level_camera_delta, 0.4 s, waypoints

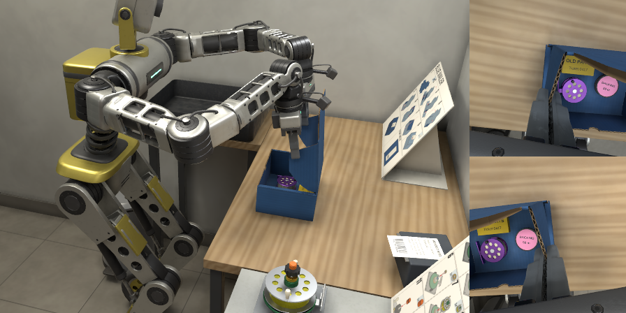R 168 580 1105, 19 98 -3, -12 -1 -99, 2. L 217 582 1306, 17 98 -5, -36 1 -93, 2. Base. Camera 775, 1 47 88, 100 -3 0

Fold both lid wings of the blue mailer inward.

R479525516497522470498 L474525496489480472498 B500500500
